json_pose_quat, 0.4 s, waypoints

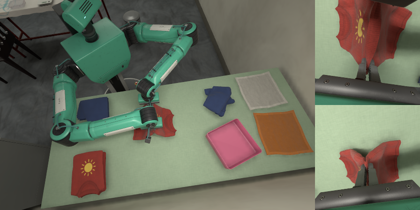R 637 -51 165, 0 0 -100, -58 -81 0, 6. L 519 27 166, 0 0 -100, -59 -81 0, 7. Base. Camera 840 -124 947, -35 22 -91, 64 76 -6
{"right": {"position": [0.637, -0.051, 0.165], "rotation": [0.001, 0.952, -0.307, -0.002], "gripper": 0.006}, "left": {"position": [0.519, 0.027, 0.166], "rotation": [0.002, 0.951, -0.308, 0.000], "gripper": 0.007}, "base": [0.000, 0.000, 0.000]}

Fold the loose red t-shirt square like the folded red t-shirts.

{"right": {"position": [0.637, -0.051, 0.217], "gripper": 0.005}, "left": {"position": [0.519, 0.027, 0.218], "gripper": 0.005}}
